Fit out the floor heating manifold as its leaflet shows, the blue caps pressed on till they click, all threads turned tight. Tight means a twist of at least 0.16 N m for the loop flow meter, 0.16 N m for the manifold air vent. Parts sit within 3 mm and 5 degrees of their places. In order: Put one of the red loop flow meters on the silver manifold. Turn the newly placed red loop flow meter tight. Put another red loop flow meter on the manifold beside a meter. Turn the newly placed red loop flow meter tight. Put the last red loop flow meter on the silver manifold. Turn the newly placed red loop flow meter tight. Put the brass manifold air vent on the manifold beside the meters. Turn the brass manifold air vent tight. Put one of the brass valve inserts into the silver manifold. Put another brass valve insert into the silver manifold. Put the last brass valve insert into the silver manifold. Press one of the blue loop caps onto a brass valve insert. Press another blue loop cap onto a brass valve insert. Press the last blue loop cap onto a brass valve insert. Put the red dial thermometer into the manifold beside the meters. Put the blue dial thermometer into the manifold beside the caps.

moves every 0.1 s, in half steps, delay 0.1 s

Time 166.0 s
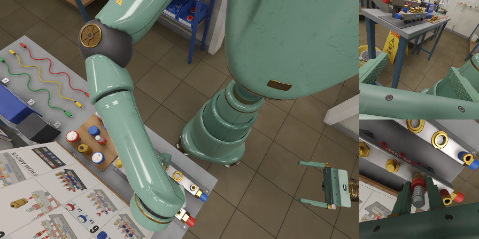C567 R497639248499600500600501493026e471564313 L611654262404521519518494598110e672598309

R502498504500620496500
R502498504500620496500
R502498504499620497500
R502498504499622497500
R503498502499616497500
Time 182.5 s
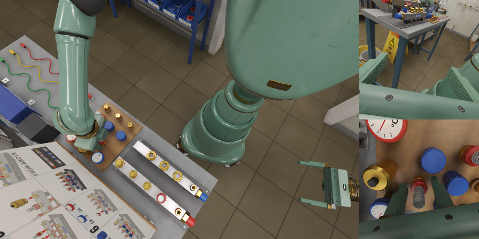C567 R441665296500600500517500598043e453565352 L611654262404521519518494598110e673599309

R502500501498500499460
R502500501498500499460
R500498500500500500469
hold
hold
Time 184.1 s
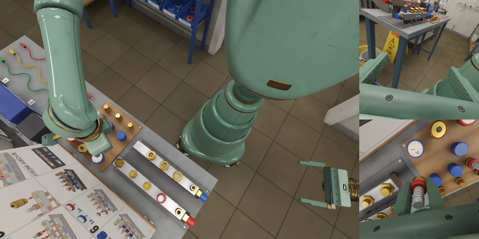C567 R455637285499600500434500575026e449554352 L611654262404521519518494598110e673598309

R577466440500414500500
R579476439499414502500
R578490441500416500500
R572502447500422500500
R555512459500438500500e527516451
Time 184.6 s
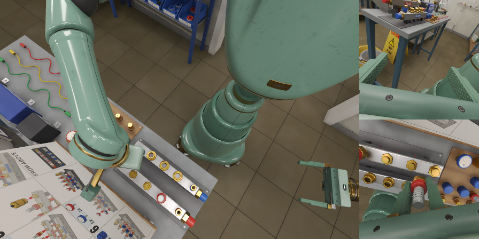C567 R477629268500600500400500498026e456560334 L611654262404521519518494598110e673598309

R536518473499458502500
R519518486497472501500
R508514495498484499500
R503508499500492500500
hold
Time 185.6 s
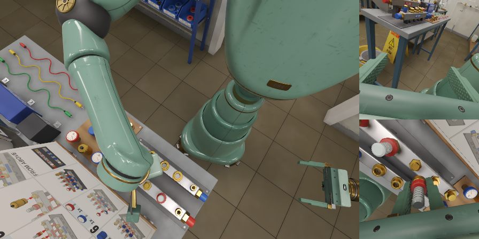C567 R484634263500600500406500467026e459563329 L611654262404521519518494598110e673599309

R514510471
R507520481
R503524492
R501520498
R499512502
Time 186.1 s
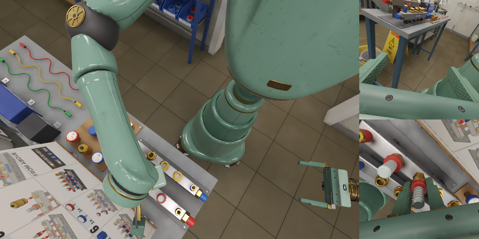C567 R486637257500600500406500467026e464565324 L611654262404521519518494598110e673599309

hold
R501502503
hold
R501502503500504500500
R501502503500532500500
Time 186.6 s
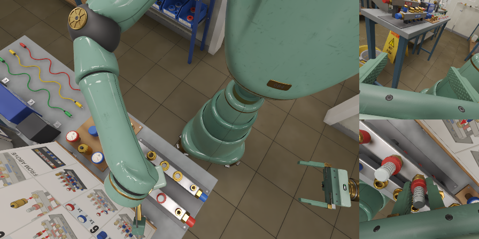C567 R486639257500600500406500467026e464566324 L611654262404521519518494598110e673599309

R501502503500564500500
R501502503501592498500
R501502503501612498500
R501502503501620498500
R501502503501622498500
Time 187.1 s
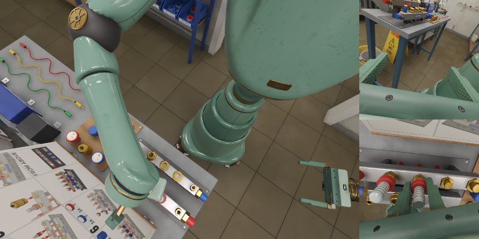C567 R486639257499600500412500548026e464566324 L611654262404521519518494598110e673599309

R501502503499622497500
R501502503499622497500
R501500503499624497500
R501500503499624497500
R501500503499622497500e497492498
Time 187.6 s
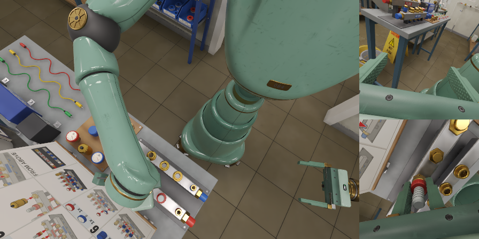C567 R486639257500600500494500600026e464565324 L611654262404521519518494598110e673599309

R501500503501620498500
R501500503501620498500
R501500503501620498500
R501500503499622497500
R501500503499620497500
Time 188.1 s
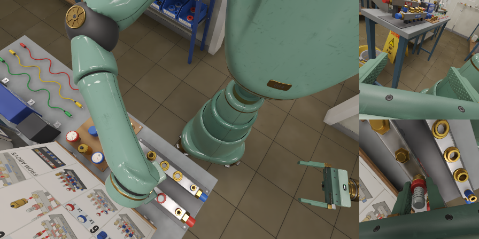C567 R486639257499600499591501541026e464564323 L611654262404521519518494598110e673598309

R501500503500620496500
R501500503500622496500
R501500503500622496500
R501500503500622496500
R501500503500622496500
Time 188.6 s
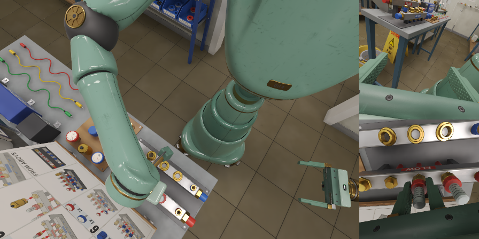C567 R486639257499600500577500437026e464564323 L611654262404521519518494598110e673598309

R501500503499622497500
R501500503499622497500
R501500503499614497500e497492498
R501500503498586499500
R501500503500554500510
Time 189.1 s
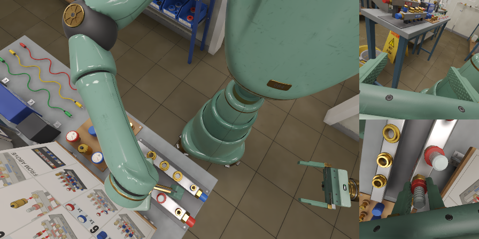C567 R486639257500600500493500400026e463563323 L611654262404521519518494598110e673598309

R501500503500526500500
hold
R500498500
hold
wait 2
R500498500500468500500
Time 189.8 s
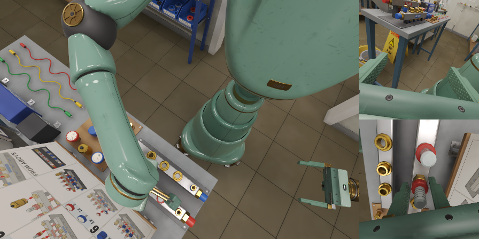C567 R486639257500600500476500403036e463563322 L611654262404521519518494598110e673598309

R500498500500432500500
R500500500500404500500
R500500500499388502500
R499500502499382502500
R501498503499380502500
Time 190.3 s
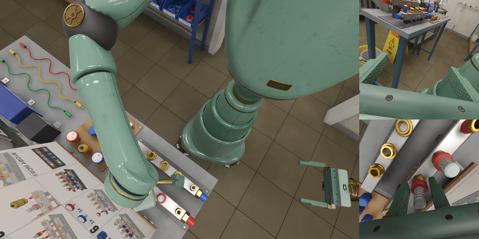C567 R486639257500600500549500413036e463563323 L611654262404521519518494598110e673598309

R502498501500380500500
R500500500500380500500
R500500500499380502500
R500498500499380502500
R499498502501378503500
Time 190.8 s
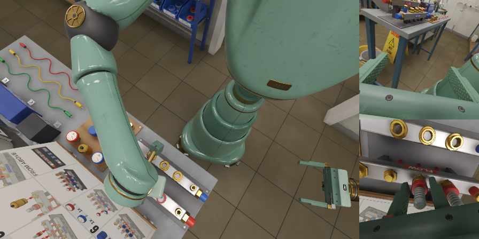C567 R486639257500600499600500504036e464564323 L611654262404521519518494598110e673598309

R499500502501378503500
R502500501499380502500
R502500501500380500500
R500498500499378502500
R500498500499378502500
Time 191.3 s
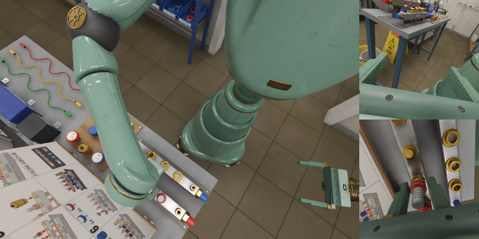C567 R486639257500600500551500586036e464565324 L611654262404521519518494598110e673598309

R500500500499380502500
R500500500499380502500e498496499
R500498500499380502500
R499498502499380502500
R499500502500378500500
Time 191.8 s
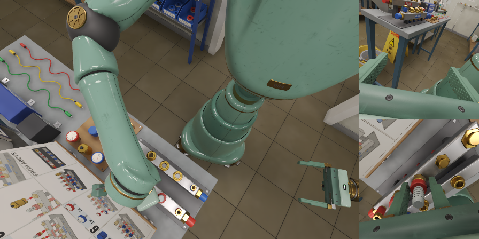C567 R486639257500600500446500584036e464565324 L611654262404521519518494598110e673598309

R500500500500380500500
R500498500499378502500
R502498501499384502500
R499500502499412502500
R500500500500448500464
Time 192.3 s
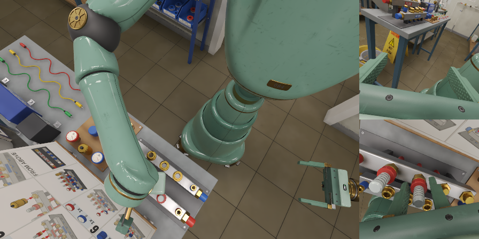C567 R486639257500600500402500482036e464566324 L611654262404521519518494598110e673598309

R500500500500476500500
hold
hold
hold
hold
R502498501500532500500
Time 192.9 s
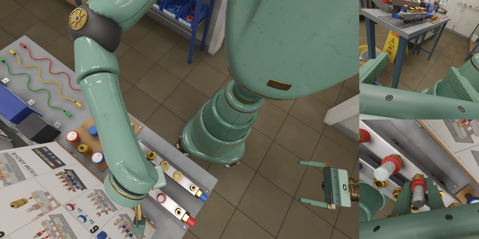C567 R486639257500600500406500466026e464566324 L611654262404521519518494598110e673598309

R502498501500566500500
R500498500500596500500
R500498500501612498500
R500498500501618498500
R500498500501620498500
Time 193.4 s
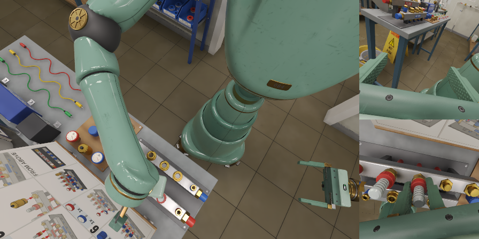C567 R486639257500600500404500529026e464566324 L611654262404521519518494598110e673598309

R500498500498622499500
R499498502498622499500
R499498502499620497500e497492498
R499498502499620497500
R499498502500622500500
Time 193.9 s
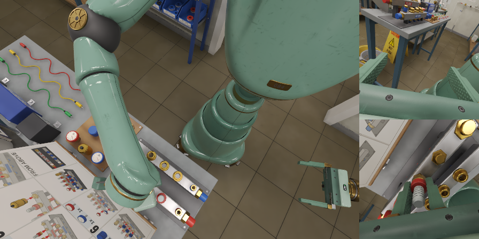C567 R486639257500600500482500598026e464565323 L611654262404521519518494598110e673598309

R499498502500622500500
R498498503501620498500
R498498503501620498500
R500498504501622498500
R500498504501622498500
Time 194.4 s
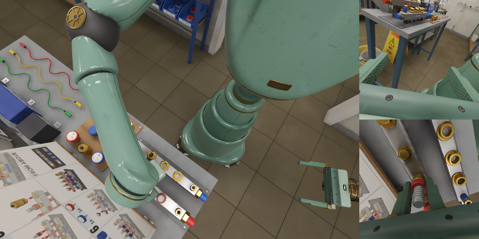C567 R486639257500600499580501560026e464565323 L611654262404521519518494598110e672598309

R500498504502620497500
R500498504502620497500
R500498504499620497500
R502498504499622497500
R502498504499622497500e497492498
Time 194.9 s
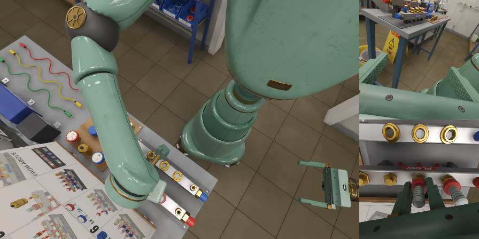C567 R486639257499600500589500455026e464564323 L611654262404521519518494598110e672598309

R502498504499620497500
R502498504499620497500
R502498504499616497500
R502498504499586497500
R503498502499554497510
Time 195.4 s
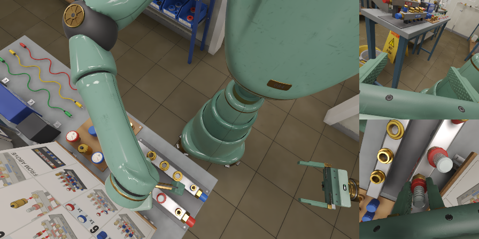C567 R486639257499600500501500400026e464563322 L611654262404521519518494598110e672598309

R503498502499526497500
hold
R499500502500500500500
hold
R500500500
hold
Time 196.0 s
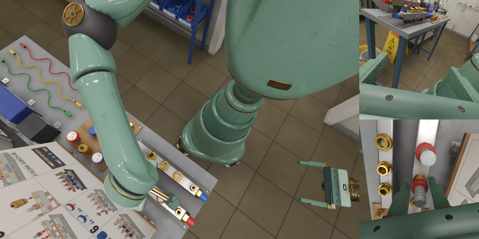C567 R486639257500600500476500403036e463563323 L611654262404521519518494598110e672598309

hold
hold
R500500500500468500500
R500500500499434502500
R499498502499406502500
R499498502499388502500
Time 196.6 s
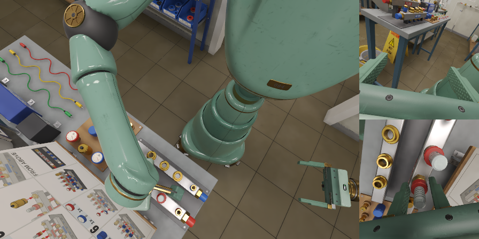C567 R486639257500600500518500402036e463563323 L611654262404521519518494598110e672598309

R502500501500380500500
R502500501500378500500
R500500500499380502500
R500498500499380502500
R502500501501380503500
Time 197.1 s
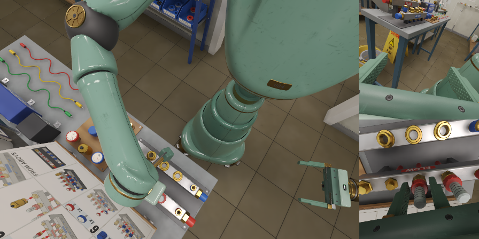C567 R486639257500600499592500461036e464564323 L611654262404521519518494598110e672598309

R502500501501378503500
R499500502499378502500
R499498502500380500500
R499498502500380500500e499496497
R500500500499380502500
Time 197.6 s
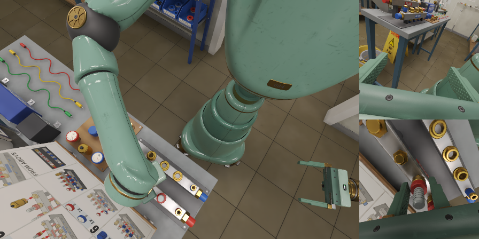C567 R486639257500600500576500565036e464565324 L611654262404521519518494598110e672598309

R500498500499380502500
R500500500499378502500
R500498500499378502500
R500500500499378502500
R500500500499380502500
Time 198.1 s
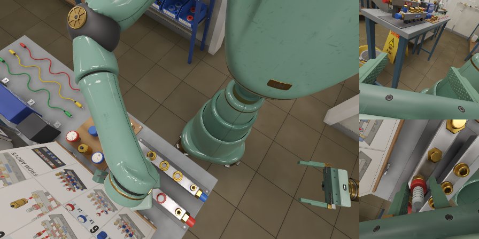C567 R486639257500600500476500597036e464565324 L611654262404521519518494598110e672598309

R500500500499380502500
R502498501499378502500
R502500501499378502500
R499500502500380500500
R499500502500386500500
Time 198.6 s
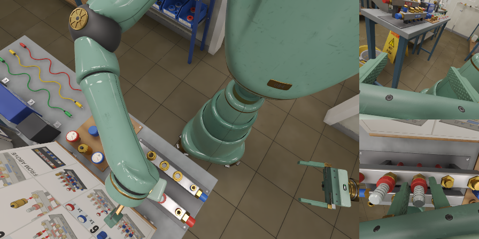C567 R486639257500600500401500511036e464566324 L611654262404521519518494598110e672598309

R500498500499414502500
R500498500499446502464
R500498500500476500500
hold
R500500500500500500500
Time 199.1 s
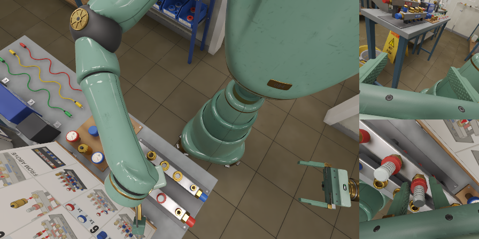C567 R486639257500600500406500467036e464566324 L611654262404521519518494598110e672598309

hold
hold
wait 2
R502500501500532500500
R502500501500566500500
R502500501501594498500
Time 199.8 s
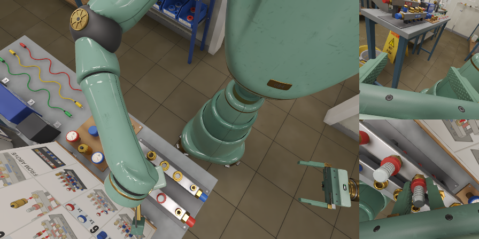C567 R486639257500600500402500482026e465566324 L611654262404521519518494598110e672598309

R500500500501610498500e497492498
R500500500501620498500
R499500502499622497500
R499500502499622497500
R499500502501620498500
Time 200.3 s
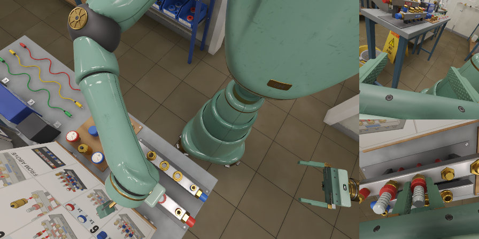C567 R486639257500600500426500567026e464565323 L611654262404521519518494598110e672598309

R499500502500620500500
R499500502500622500500
R499500502501622498500
R499500502501622498500
R499500502501620498500
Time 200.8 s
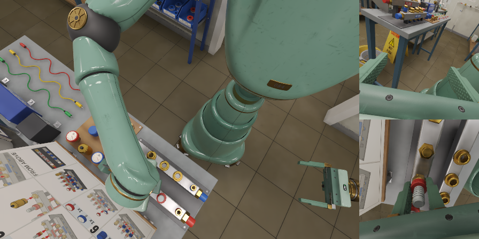C567 R486639257500600500527500596026e464565323 L611654262404521519518494598110e672598309

R498500503501620498500
R500500504501620498500
R500500504501622498500
R500500504501622498500e497492498
R500500504500620496500
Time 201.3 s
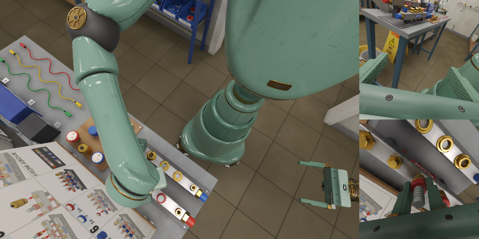C567 R486639257499600499598501519026e464565323 L611654262404521519518494598110e672598309

R501500503500620496500
R501500503500622496500
R502500504499622497500
R502500504499620497500
R502500504499620497500
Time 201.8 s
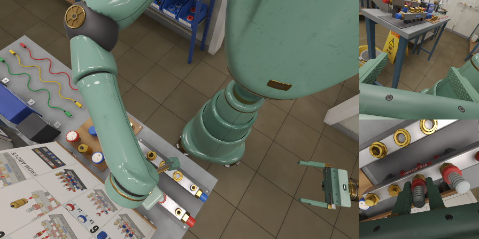C567 R486639257499600500561500421026e464564323 L611654262404521519518494598110e673598309

R502500504499616497500
R502500504499588497500
R502500501499554497510
R502498501500524500500
R502498501500508500500
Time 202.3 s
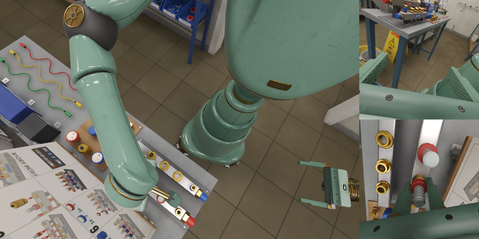C567 R486639257500600500480500402031e464563323 L611654262404521519518494598110e673598309

hold
hold
hold
R499500502500468500500
R499500502500434500500
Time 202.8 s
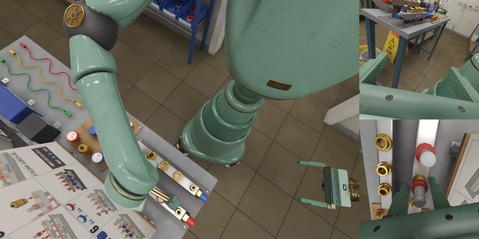C567 R486639257500600500478500402036e464563323 L611654262404521519518494598110e673598309

R500500500499408502500
R502500501499392502500
R502498501500384500500
R500498500500382500500
R500500500499382502500e498496499
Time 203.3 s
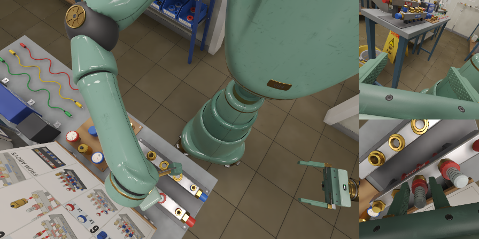C567 R486639257500600500572500431036e464564323 L611654262404521519518494598110e673598309

R502500501499382502500
R500498500499382502500
R499500502499382502500
R499500502499382502500
R500500500502384501500
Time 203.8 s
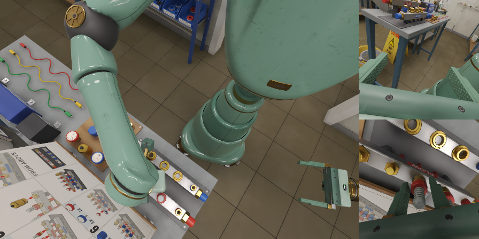C567 R486639257500600499598500520036e463564323 L611654262404521519518494598110e673598309

R502498501501384503500
R502500501499382502500
R499500502499382502500
R500500500499382502500
R500498500499382502500
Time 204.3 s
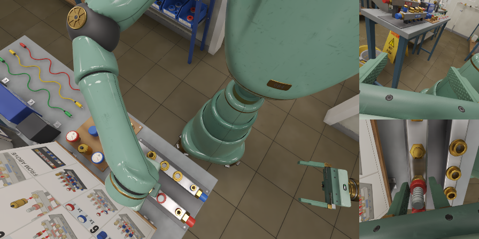C567 R486639257500600500529500596036e464565324 L611654262404521519518494598110e673598309

R500498500499382502500
R500498500499384502500
R500500500500388500500
R499500502500416500500
R499500502499448502464
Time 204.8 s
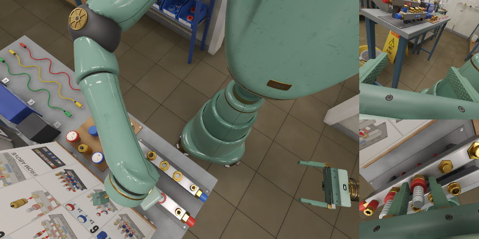C567 R486639257501600500429500570036e464566324 L611654262404521519518494598110e673598309

R500500500499476502500
hold
hold
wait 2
R499500502500532500500
R499500502501566498500
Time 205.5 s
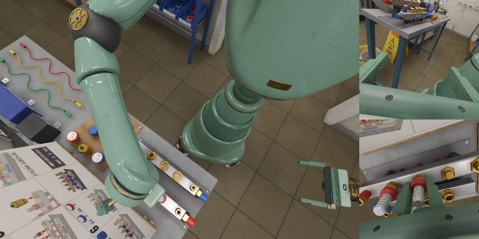C567 R486639257500600499422500562026e464566324 L611654262404521519518494598110e673598309

R499500502501594498500
R499500502501610498500
R499500502501618498500e498492496
R499500502501620498500
R499500502501620498500
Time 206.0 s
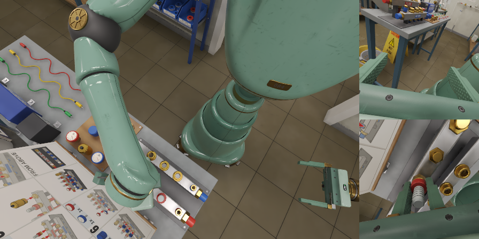C567 R486639257500600499494501600026e464565324 L611654262404521519518494598110e673598309

R499500502501622498500
R498500503501620498500
R500500504501620498500
R500500504502620497500
R500500504502620497500
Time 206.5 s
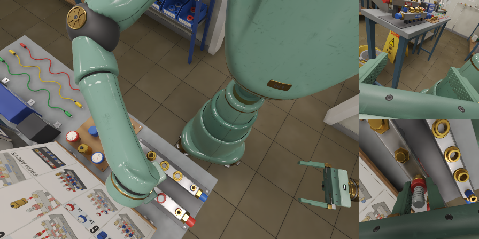C567 R486639257499600499586501550026e464565323 L611654262404521519518494598110e673598309

R500500504502620497500
R501500503502620497500
R501500503499620497500
R501500503499620497500
R501500503499622497500e496492500
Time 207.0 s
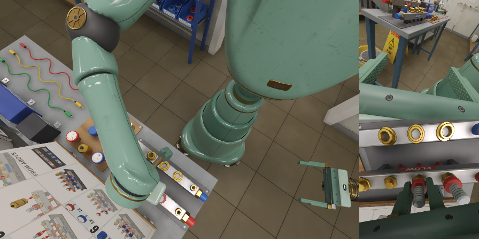C567 R486639257499600500585501447026e464564323 L611654262404521519518494598110e673598309

R501500503499618497500
R499500502501588498500
R499498502501556498500
R499500502500528500500
hold
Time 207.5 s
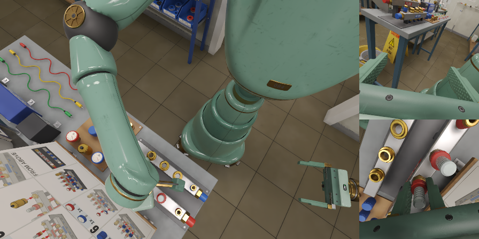C567 R486639257500600500516500401027e463563322 L611654262404521519518494598110e673599309

hold
R499500502500500500510
hold
hold
R502498501
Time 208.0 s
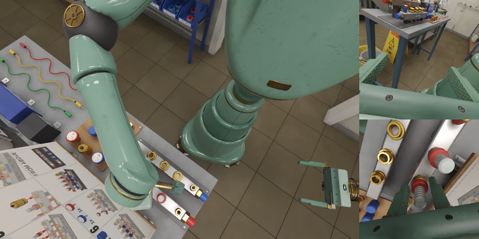C567 R486640257500600500512500401036e463563323 L611654262404521519518494598110e673599309

hold
hold
hold
R500484500
R500464500
R500434500
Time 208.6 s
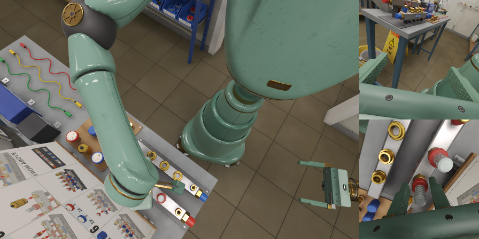C567 R486637257500600500512500401036e463563323 L611654262404521519518494598110e673599309

R497416505500496500500
R475434531500470500500
R451468561500442500503
R436498580502428501500
R432514584502426501504
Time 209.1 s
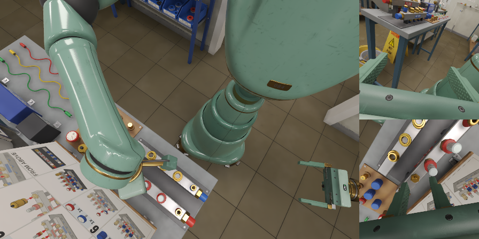C567 R479623265500600499538499408039e456555330 L611654262404521519518494598110e673599309

R432524584502424501500
R433528583502424501500
R435528582500426500500
R434530581500426500500
R434530581501426503500
